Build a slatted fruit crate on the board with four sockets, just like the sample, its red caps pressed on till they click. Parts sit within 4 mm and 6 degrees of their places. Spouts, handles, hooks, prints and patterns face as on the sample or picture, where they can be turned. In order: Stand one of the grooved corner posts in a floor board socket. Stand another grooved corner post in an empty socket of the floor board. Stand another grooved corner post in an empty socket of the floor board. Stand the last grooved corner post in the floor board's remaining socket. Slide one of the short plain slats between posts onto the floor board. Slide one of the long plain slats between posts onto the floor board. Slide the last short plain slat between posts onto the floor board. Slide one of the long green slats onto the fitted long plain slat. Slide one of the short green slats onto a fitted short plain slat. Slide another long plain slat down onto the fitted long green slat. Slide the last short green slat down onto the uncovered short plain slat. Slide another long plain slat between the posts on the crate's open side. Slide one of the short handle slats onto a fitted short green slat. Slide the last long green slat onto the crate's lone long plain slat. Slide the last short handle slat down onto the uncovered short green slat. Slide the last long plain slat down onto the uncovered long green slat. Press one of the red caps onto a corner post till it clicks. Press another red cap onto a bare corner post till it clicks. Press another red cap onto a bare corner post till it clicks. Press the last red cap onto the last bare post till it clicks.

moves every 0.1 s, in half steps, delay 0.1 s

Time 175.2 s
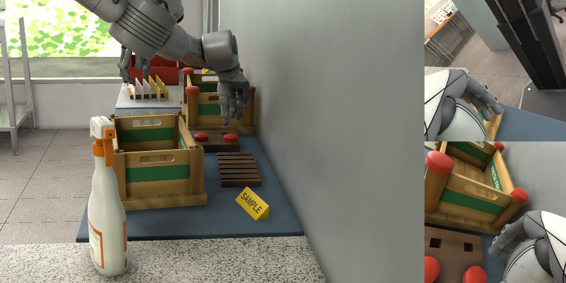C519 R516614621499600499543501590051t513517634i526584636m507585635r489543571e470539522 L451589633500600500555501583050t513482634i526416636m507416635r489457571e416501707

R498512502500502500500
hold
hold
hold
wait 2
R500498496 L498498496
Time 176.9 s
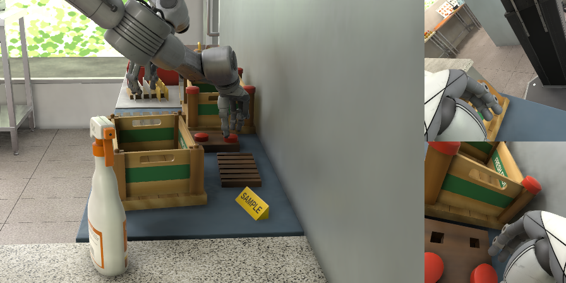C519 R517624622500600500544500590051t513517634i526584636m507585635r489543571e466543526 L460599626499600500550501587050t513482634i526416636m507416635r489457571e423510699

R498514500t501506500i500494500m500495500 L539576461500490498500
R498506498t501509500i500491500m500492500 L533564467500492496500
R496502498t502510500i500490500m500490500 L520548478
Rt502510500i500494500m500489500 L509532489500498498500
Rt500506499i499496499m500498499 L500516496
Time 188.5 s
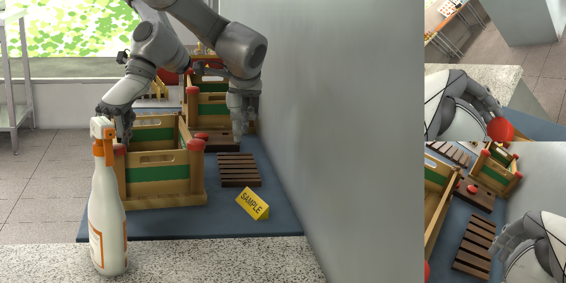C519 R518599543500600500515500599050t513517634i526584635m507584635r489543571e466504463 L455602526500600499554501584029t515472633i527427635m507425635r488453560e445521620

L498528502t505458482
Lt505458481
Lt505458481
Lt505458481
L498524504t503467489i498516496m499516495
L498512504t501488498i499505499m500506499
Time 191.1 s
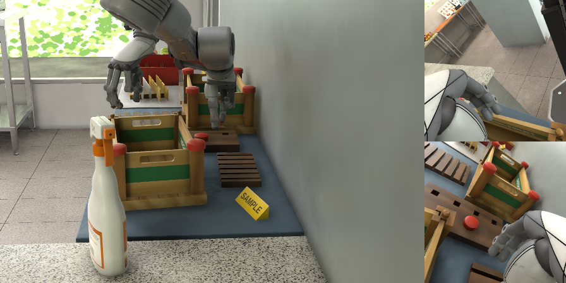C519 R506606589500600499517501598051t513517634i526584635m507584635r489543571e473523489 L452590579501600499552501585050t513483634i525416636m507416635r489456571e442506673

R470520596 L493496612
R470520596 L491496612
R471518590500502500500 L491496612
R476514576 L493498612502498502500
R481512557 L495496610
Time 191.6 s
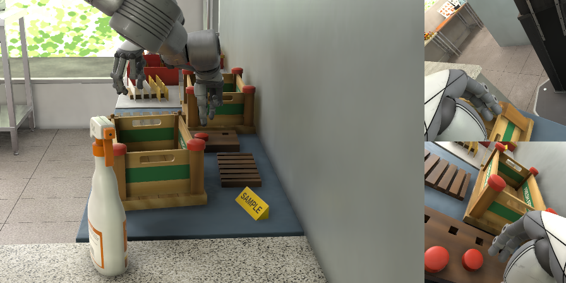C519 R498612617499600499519501598051t513517634i526584635m507585635r489543571e472535513 L451589612501600499551500586050t513483634i525416636m507416635r489456571e425502699

R489514533 L493498604502498500500
R493514513 L494496592
R496510502502500498500 L494496568
L496498544
L498500520
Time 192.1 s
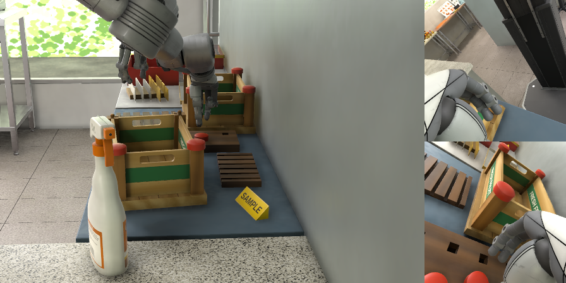C519 R496616624500600499519501598051t513517634i526584635m507585635r489543571e470539518 L449589636501600499550500587050t513483634i525416636m507416635r489456571e413499710

hold
L498498498500498500500
L498498498
hold
hold
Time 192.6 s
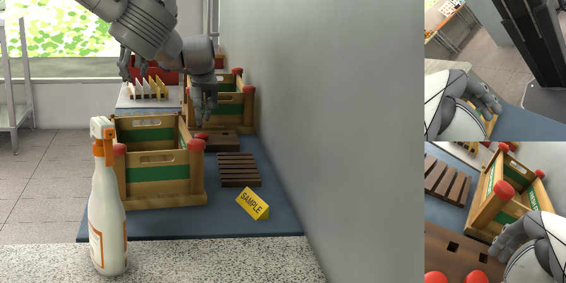C519 R496616623500600499519501598051t513517634i526584635m507585635r489543571e470539518 L449589637501600499549500587050t513483634i525416636m507416635r489456571e412499711

L498498496
R498498496
hold
R498498496 L498500496
hold
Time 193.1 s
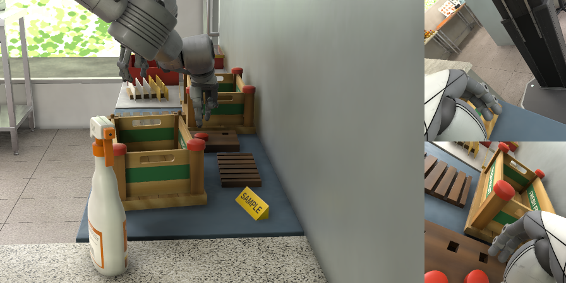C519 R496616623500600499519501598051t513517634i526584635m507585635r489543571e470539517 L450589637501600499549500587050t513483634i525416636m507416635r489456571e412499710

hold
R498512498
R500526498
R498534498
R498536498
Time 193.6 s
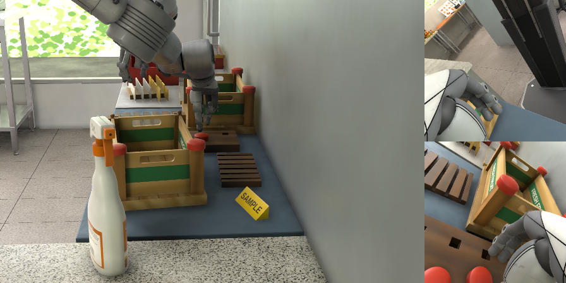C519 R496620623500600499519501598051t513517634i526584635m507585635r489543571e469540518 L449589637501600500549500587050t513483634i525416636m507416635r489456571e412499710

R496532498
R498524498t500501500i500498500m500499500
R498514498t501505500i500495500m500495500
R496508498t501508500i500492500m500492500
Rt502510500i500490500m500490500
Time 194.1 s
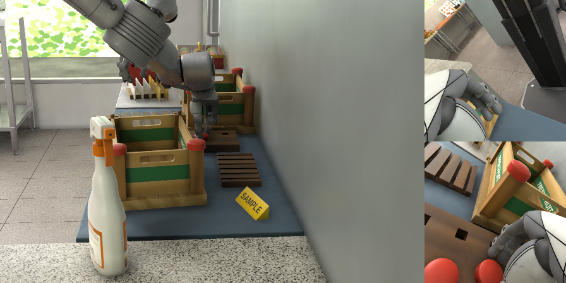C519 R496627623500600499519501598041t514522634i526579635m507580635r489543571e467543521 L450589637501600499549500587050t513483634i525416636m507416635r489456571e412499710

Rt502510500i500489500m500490500
Rt500498500i500498500m500501500
Rt501514497i499494498m500494498r500500499
Rt503532489i498487495m500487494r500500497
R498496498t505543482i497480493m499480492
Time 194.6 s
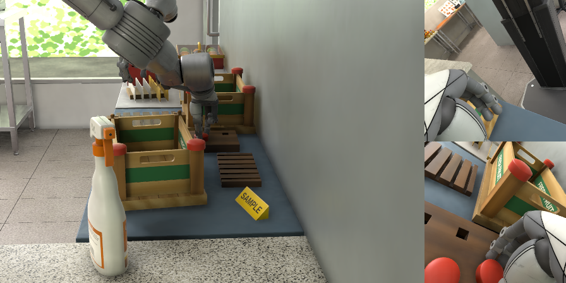C519 R496627623500600499519501598032t515526634i526574635m507575635r489544570e466543521 L450589637501600499549500587050t513483634i525416636m507416635r489456571e412499710

R498486498t505541483i497479493r500500497
R498470498t505541483i496477493m499479492r500500497
R496450496t504541483r500500497
R493434489500502500500t505541482i497477492r500500497e522466478
R488418477500504502500t505541482r500501497e523462462
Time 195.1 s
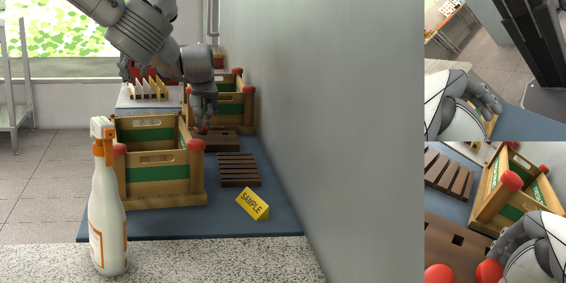C519 R496619622501600499519500598030t515527634i525574635m505574635r489544565e468541518 L450589637501600499549500587050t513483634i525416636m507416635r489456571e412499710

R479412464500504502500t504541482r500501497e519466445
R470416447500506500500t504541482e510474433
R465426435500508500500t504541482r500501498
R462436429500510502500t504541482
R458448428500510502500t504541482r500501499 L498498498
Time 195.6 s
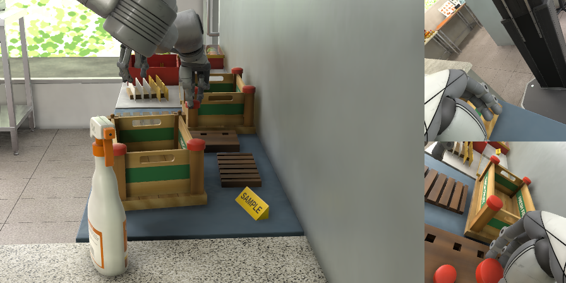C519 R488597609500600500526500597030t515527634i527573635m506574635r489545561e470533498 L449589637501600499549500587050t513483634i525416636m507416635r489456571e412499710

R465458439500508502500t504541482r499501499
R472474454498506502500t504541482
R482494470498504502500t504541482
R491510485t504541482
R496510496t504541482
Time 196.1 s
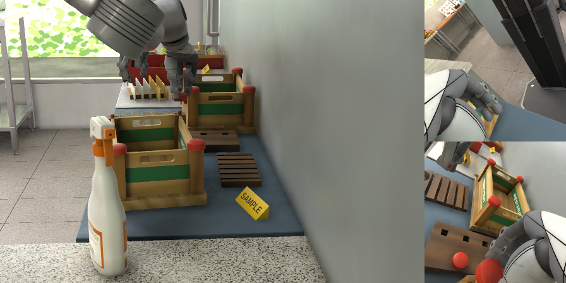C519 R483592598500600500531501595030t515527634i527573635m506574635r488546560e467533487 L450589637501600500549500587050t513483634i525416636m507416635r489456571e412499710

Rt504541482
R498500498t504541482i496477492
Rt504541482
R498500498t504541482
R498512498500500498500t504541482
R498524496502500496500t504541482
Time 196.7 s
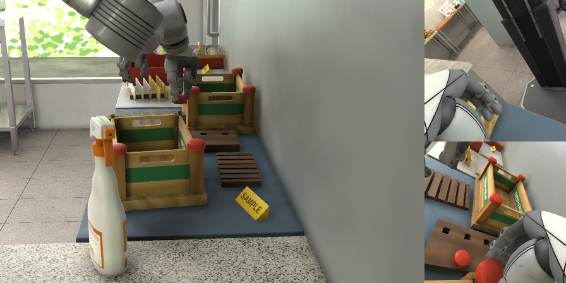C519 R483593598500600499531501595030t515527634i526574635m506574635r488546560e466534487 L450589637501600500549500587050t513483634i525416636m507416635r489456571e412499710

R498526496t504541482
R498520498t503541482
R496516500t503541482
R498514500t503541482
R498514500t503541482
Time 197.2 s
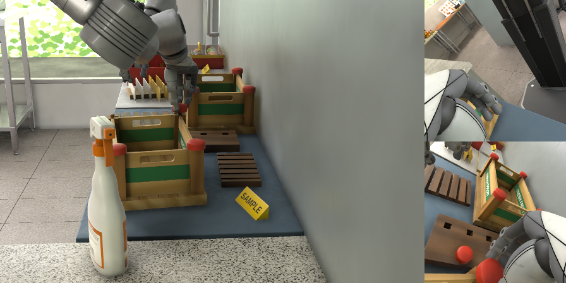C519 R483600598501600500531500595030t515527634i526574635m506574635r488546560e464537487 L450589637501600500549500587050t513483634i525416636m507416635r489456571e412499710

R498516498t503541482
R498518498t503541482
R498522498t503541482
R498528498t503541483
R500532498t505541483
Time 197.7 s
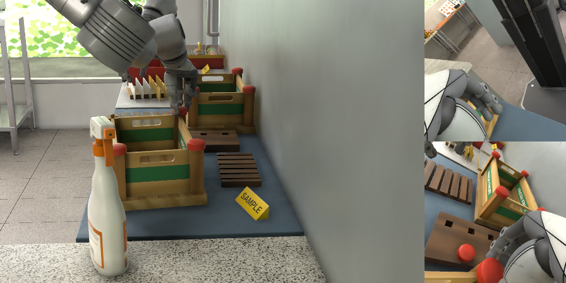C519 R483602598502600500531499595030t515527633i526573635m506574635r488546560e463538487 L449589637501600500549500587050t513483634i525416636m507416635r489456571e412499710

Rt505541483i497479493
Rt505541483
Rt505541483
R498528496t505541483
R498526496t503532489i498484496m500486495
R498514496t501511498i499494499m500495499
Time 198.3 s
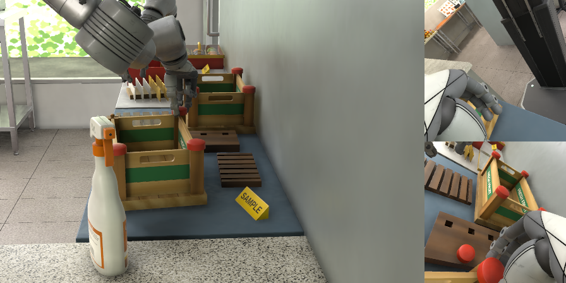C519 R483602598502600501531499595029t515527633i526572635m506572634r488546560e463539488 L449589637501600500549500587050t513483634i525416636m507416635r489456571e413500710

R498502496t500499500i500501500m500500501
R498500496m500501500
R498500496i500501500 L500496498
Rt500501500i500501500m500501499 L507496491
R496494496t500499500i500503500m500502500 L520500482
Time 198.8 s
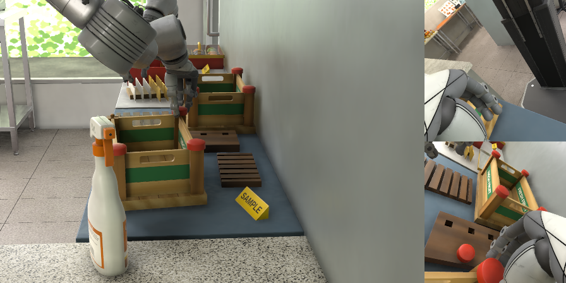C519 R483602598501600500531499595034t514524633i526575635m506575634r488546560e463539487 L451589636500600499549500587050t513483634i525416636m507416635r489456571e413499710

R498480498t499495500i500507500m500507500r500499503 L541520469502498500500
R500466498t499493500i499508500m501509500r501498506e516474499 L559540461502496500500
R507458491t499496500i500505500m501506500r501497507 L568556453500496500500
R518458479500502500500t500499501m501501501r500499506 L570564452500496500500
R537466461500504500500r500500505 L570566450502496498500
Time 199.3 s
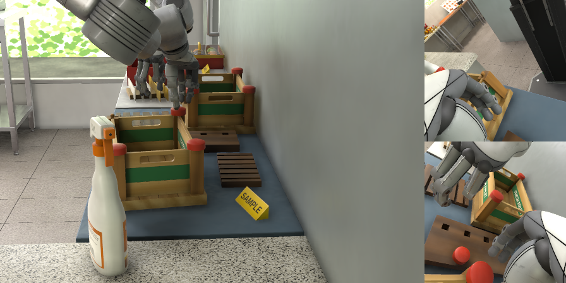C519 R485594596501600500532499595048t513518634i526583635m507583635r489543568e466533484 L466600627499600500547501588050t513483634i525416636m507416635r489456571e425510696

R557474442500506502500 L568562451502496496500
R568482429500508502500r500500502 L560556457500496498500
R572486428500508500500 L547546466500496498500
R570490432500508500500 L528536478
R561490439500508500500 L513526491
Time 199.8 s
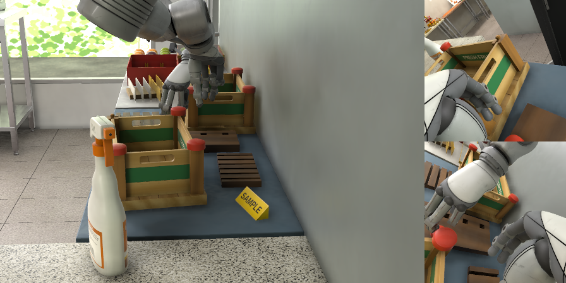C519 R502589579500600500538499593047t513519634i526583635m507582635r489544571e466521473 L480614617499600501545500590050t513483634i525416636m507416635r489456571e433522678

R546492456 L502514500
R528494472500502500500 L498504502
R513498487498502500500 Lm499499500
hold
hold
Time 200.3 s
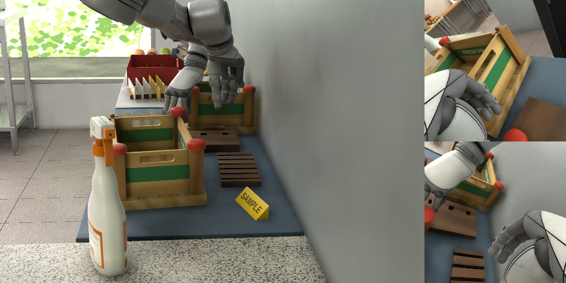C519 R510589572500600500540500592047t513519634i526583635m507582635r489544571e466516470 L481616616500600501545499590051t513483634i525416636m507416635r489456571e433523677

R496498502
hold
Lm500501500
R496498504
L498498502
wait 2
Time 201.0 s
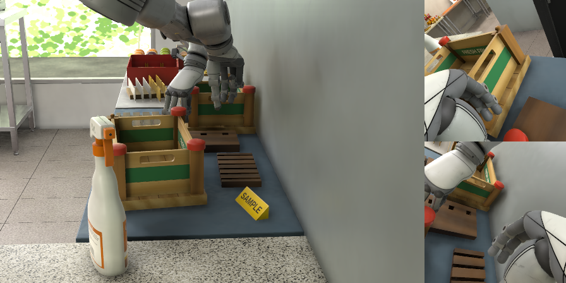C519 R510589572500600500540500592047t513519634i526583635m507582635r489544571e466516470 L481616616500600501545499590050t513483634i525416636m507416635r489456571e433523677

L496498502
hold
L496506502
L496518504500498500500
L496530504
L498536504
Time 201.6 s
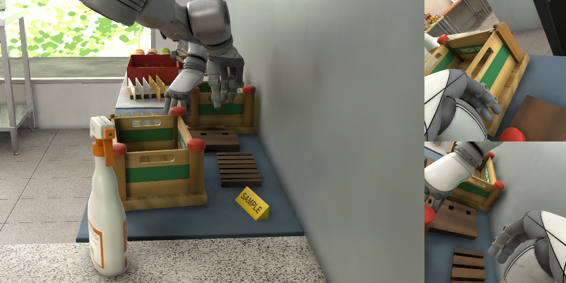C519 R510589572500600500540500592047t513519634i526583635m507582635r489544571e466516470 L480619617500600501544500590050t513483634i525416636m507416635r489456571e433526676

L496534502
L496528500
L498520500500500498500t501497500i500504500m500503500
L498512502t501493500i500507500m500507500
L496506502t502490500i500510500m500509500
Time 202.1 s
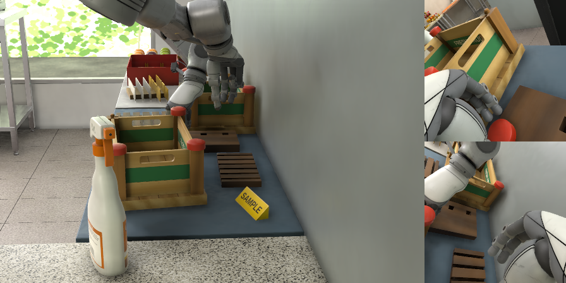C519 R510589572500600500540500592047t513519634i526583635m507582635r489544571e466516470 L480626617500600501544500590044t514480634i525420636m506420635r489456571e432531672

Lt502489500i500510500m500510500
Lt502491500i500506500m500505500
Lt500494499i500504499m500503499
Lt502477493i499511497m500510496r500500498
Lt504462484i498519493m499518492r500500497
L498492500t505458481i497521492m499521491r500500497
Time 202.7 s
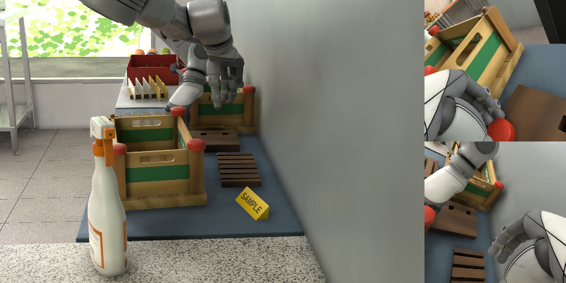C519 R510589572500600500540500592047t513519634i526583635m507582635r489544571e466516470 L480627617500600501544499590031t515473634i526427636m506425635r489456569e432531672

L498478500t505457482i496524492m499523491r500500497
L496458500t505458482r500500497
L494438500t505458482i497524492r500500497
R496498502 L492420497t505457481r500499497
L487406493t505457481r500499497
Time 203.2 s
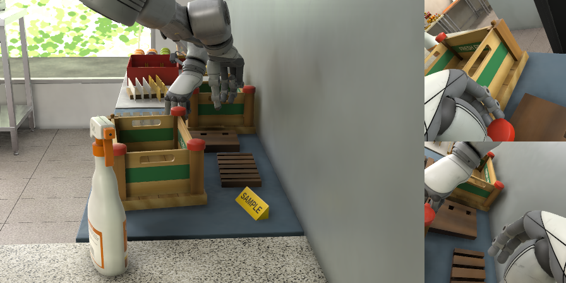C519 R510589572500600500540500592047t513519634i526583635m507582635r489544571e466516470 L480615617501600501544499590030t515473634i526427635m505426635r489456564e433522679

L475412486498502500500t505457481r500499497
L462432475498504502500t505457481
L445454463500506502500t505457481r500499498
L428468452500506502500t505457481
L418472445500506502500t505457481r500498499
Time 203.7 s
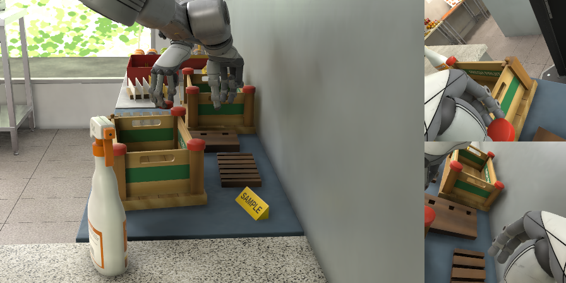C519 R509589572500600500540500592047t513519634i526583635m507582635r489544571e466516470 L471599610501600501546499589030t515473634i526427635m505426635r489455561e433512685

L415474441500508502500t505457481
L415472441498508500500t505457481
L415472441498508500500t504457481
L422476447500508502500t504457481
L437480457500506502500t504457481
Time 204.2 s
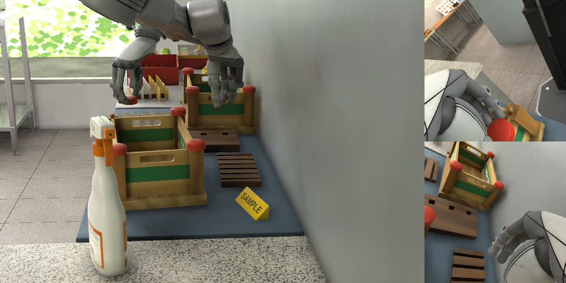C519 R509589572500600500540500592047t513519634i526583635m507582635r489544571e466516470 L449593595501600501552499585030t515473634i526427635m505426635r489453560e435506685

L456492470t504457481m501522490
L475508486498502502500t504457481
L486514495t504457481
Lt504457481
Lt504457481
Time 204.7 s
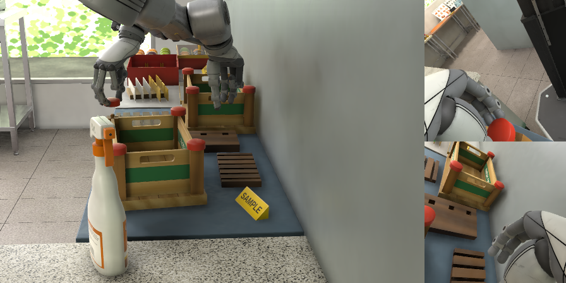C519 R510589572500600500540500592047t513519634i526583635m507582635r489544571e466516470 L441593589500600500554500584030t515473634i526428635m508426635r489453560e437506682

Lt504457481
L498500500t504457481
L498506500t504457481
L498518500t505457481i496522492
L496524502498502498500t505457481
L496524502t505457481
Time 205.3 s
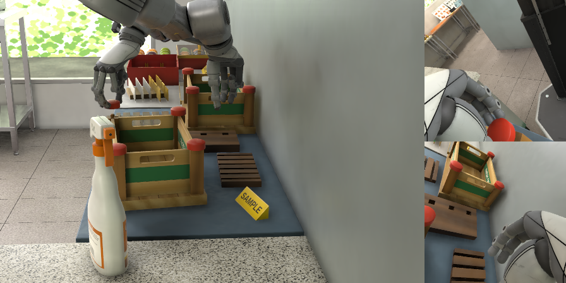C519 R510589572500600500540500592047t513519634i526583635m507582635r489544571e466516470 L441596589500600500554500584030t515473634i526427635m508426635r489453560e436509681

L498518502t505457481i497523492
L498514500t505457481
L498514500t505457481
L498516500t505457481
L498516502t505457481
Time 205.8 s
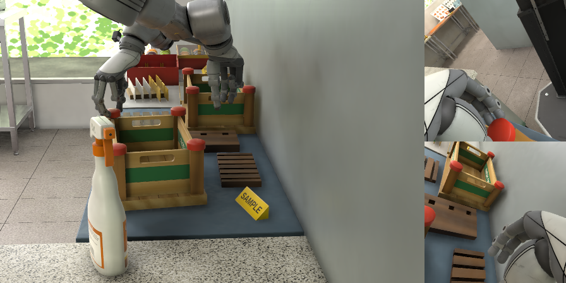C519 R509589572500600500540500592047t513519634i526583635m507582635r489544571e466516470 L441600589500600499555500584030t515473634i526428635m508426635r489453560e436512681

L498522502t505457481i496522492
L498526502t505457482m498521491
L498532502t505457481
L498532502t505456481i497522492
Lt505456482
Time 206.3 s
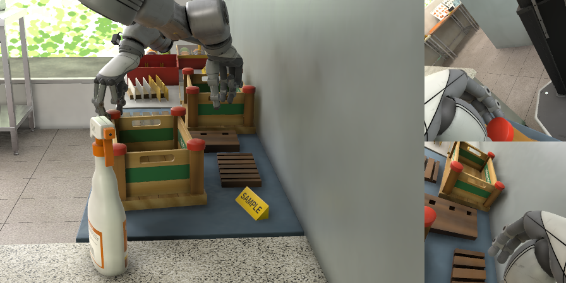C519 R509589572500600500540500592047t513519634i526583635m507582635r489544571e466517470 L441602589501600499555500584029t515474633i526429635m508427634r489453560e436513680

L500528502t505456482
L500528502500500502500t505456482
Lt505456482
L498520502t502477494i498511498m499511497
L498506502t500499500i500501500m500501500
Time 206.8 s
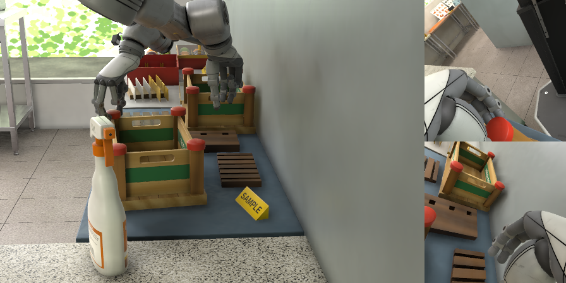C519 R509589572500600500540500592047t513519634i526583635m507582635r489544571e466517470 L441602589501600500555500584030t515474633i527429635m508427634r489453560e436513680

L498500502t500501500i500499500m501500500
L498502500m500500499
L498502500t500499500
L496500502t500499500i500499500m500499500
L496490502t500503500i500495500m500495501
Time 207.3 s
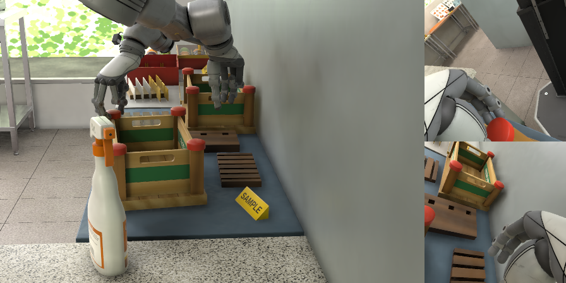C519 R510589572500600500540500592047t513519634i526583635m507582635r489544571e466516470 L441602589500600500555500584035t514477633i527427635m508425634r489453560e436513680

L498474502t499506500i499490500m499491501r500502505
L496456506
L487446513t500502500m499497500r500501506
L474438528r500501506
L458432547
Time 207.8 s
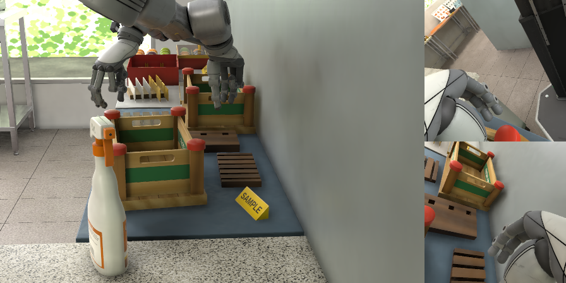C519 R510589572500600500540500592047t513519634i526583635m507582635r489544571e466516470 L439590592501600500555500584049t513482633i526417635m507417635r489455568e435504685

L449434558t500499501r500501503
L447442560r500501502
L456454551502500502500e468452548
L469466536e478468528
L482480519
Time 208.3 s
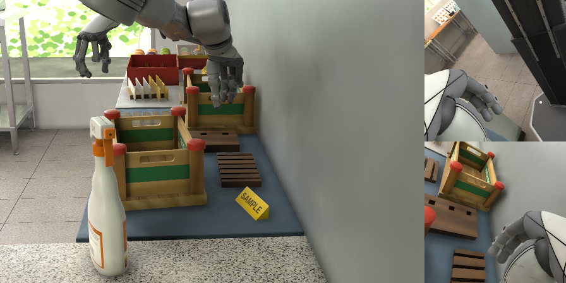C519 R509589572500600500540500592047t513519634i526583635m507582635r489544571e466517470 L428577605501600500555500584048t513481634i526417635m507417635r489457571e427491699

hold
R498500500 L496500502
hold
hold
hold
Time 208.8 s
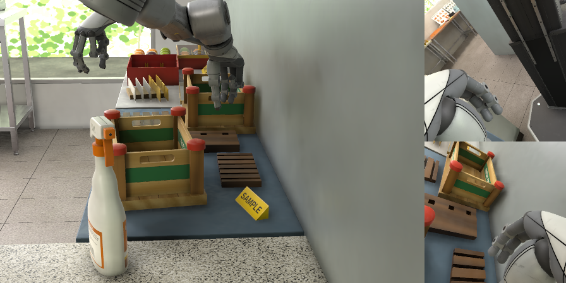C519 R510589572500600500540500592047t513519634i526583635m507582635r489544571e466516470 L427576606500600500555500584048t513481634i526417635m507417635r489457571e426490700

hold
hold
hold
hold
hold
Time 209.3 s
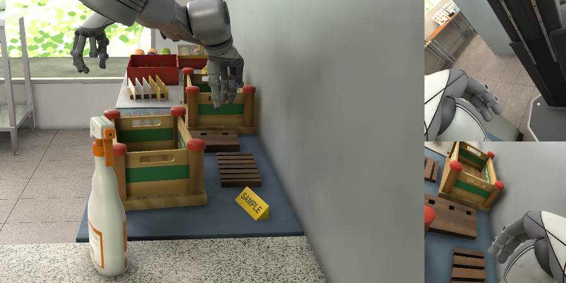C519 R510589572500600500540500592047t513519634i526583635m507582635r489544571e466517470 L427576606500600500555500584048t513481634i526417635m507417635r489457571e426491700

done
